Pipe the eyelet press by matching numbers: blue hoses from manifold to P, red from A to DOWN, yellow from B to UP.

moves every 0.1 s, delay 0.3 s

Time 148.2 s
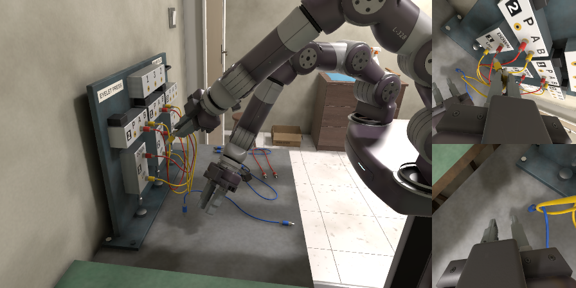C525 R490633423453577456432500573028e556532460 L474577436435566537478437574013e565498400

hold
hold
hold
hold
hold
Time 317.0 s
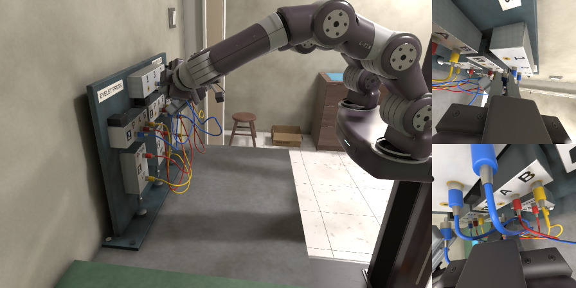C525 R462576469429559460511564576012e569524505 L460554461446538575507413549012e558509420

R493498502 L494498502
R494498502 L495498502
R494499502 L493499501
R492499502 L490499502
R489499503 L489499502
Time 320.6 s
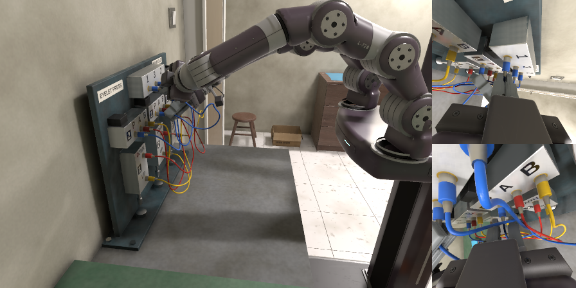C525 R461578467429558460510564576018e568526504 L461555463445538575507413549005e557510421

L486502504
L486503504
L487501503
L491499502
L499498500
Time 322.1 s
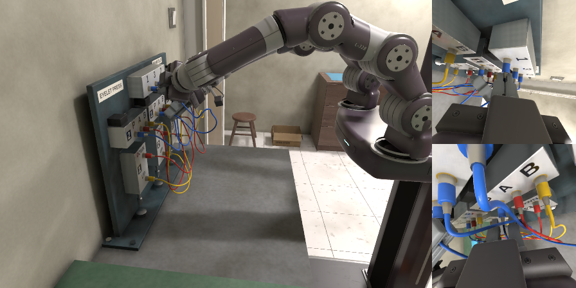C525 R461578467429558460510564576018e568526504 L459556464446538575507413549006e556510421

hold
hold
R502498501500500500482 L503497499500500500520
hold
L503498499
R502499500
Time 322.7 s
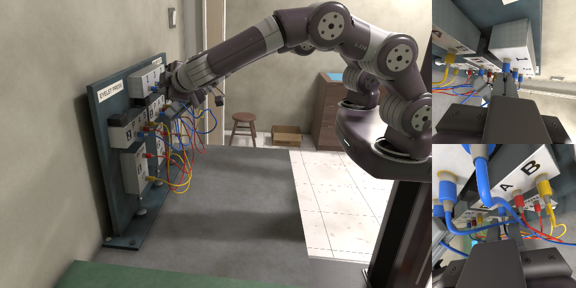C525 R462578467429558460510564576018e568526504 L459556464446538575507413549006e557510421

R500499500
R495499501
R490498502
R486498503
R484499504
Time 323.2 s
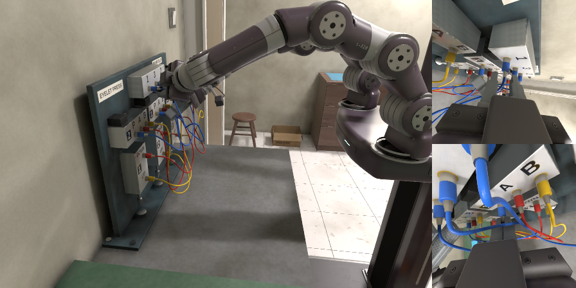C525 R462578467429559460511564576005e568526504 L460555463446538575507413549026e557510421

R484501504
R486502503
R488499502
R491498502
R499498502
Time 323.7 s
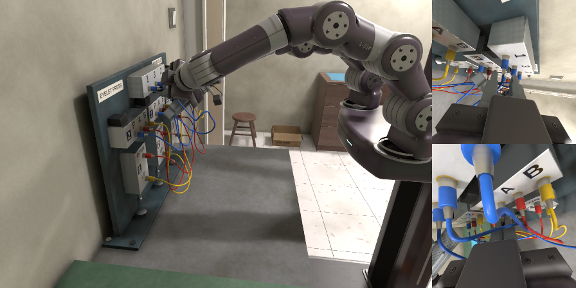C525 R460579467431560459511564576006e565528504 L461555463445538575507413549026e557510421

R503497501
hold
R503498501
hold
hold
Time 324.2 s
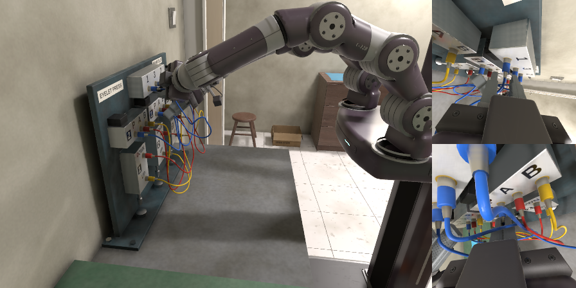C525 R460579467430559460511564576005e567527504 L459556463446538575507413549026e556510421

hold
hold
L503498501
hold
hold
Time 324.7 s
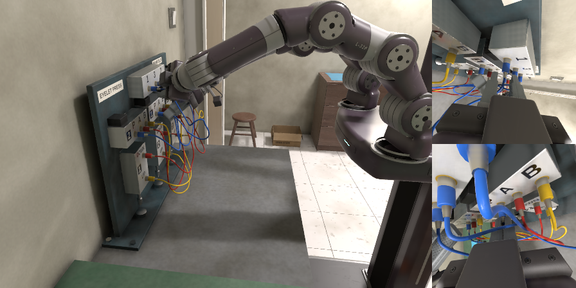C525 R460579467430559460510564576005e567526504 L460555463446538575507413549026e557510421

hold
hold
R504498500500500500520
hold
R503498501
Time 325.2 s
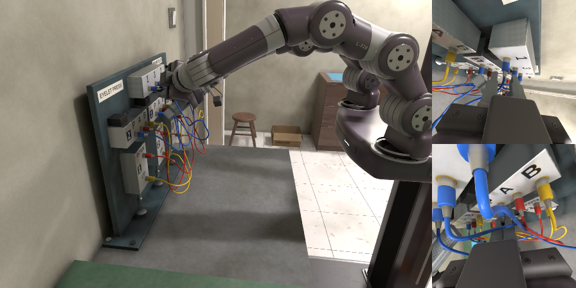C525 R460578467429559460510564576005e567526504 L460555463446538575507413549026e557510421

hold
L501499500
R507495503 L509496494
R516490506 L520492486
R528486506501500500500 L532489481498499504500
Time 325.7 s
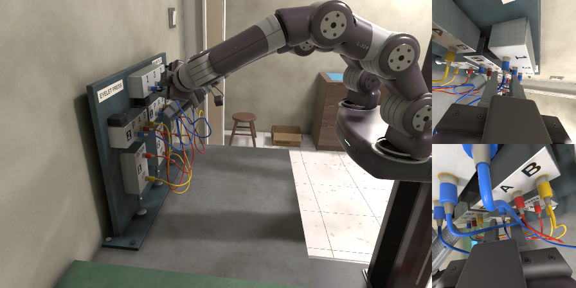C525 R461578467430559460511564576025e568526504 L460555463446538575507413549026e557510421

R537487505 L540489481495498508524
R539490504505501498500 L540491484490495512500
R536493504509502497500 L535495488485493515500
R531496505511502496500 L532499489480491516500
R527496507512502496524 L531500490476491514500
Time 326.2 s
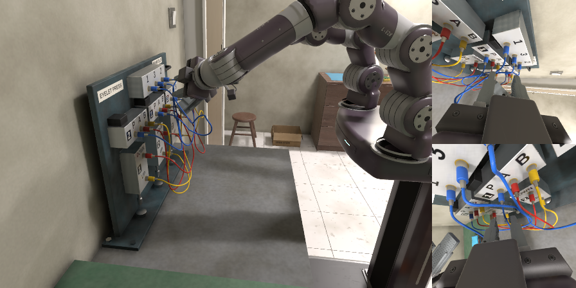C525 R473573469429559461511563577025e577519506 L474551455440537571512417554048e568501419

R522494512512502498500 L534502491470491510500
R519493516512501498500e505484499 L538504492465492506500e549484510
R519492523514502498500e506494501 L542509496463495499500e540481508
R519489531518502499500e519490504 L543514501462498493500e519489504
R521484540521501502500 L524512503470500492500
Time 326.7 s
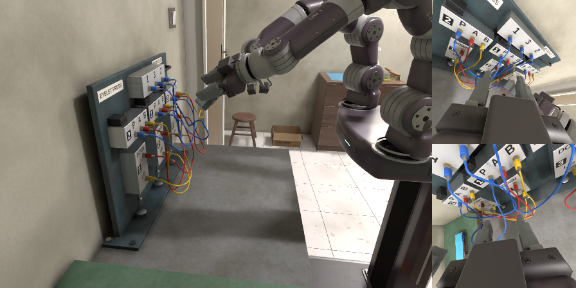C525 R487571473431569477517546587049e586502504 L491551449421544542518451585050e594491423

R522480548523500504500 L499506504480500494500
R522480551522499504500 L485507505489500495500e473492509
R521480551518497504500e531486514 L480504505e481505506
R520482542512498503500e523483512 L487499503
R517485530e516484509
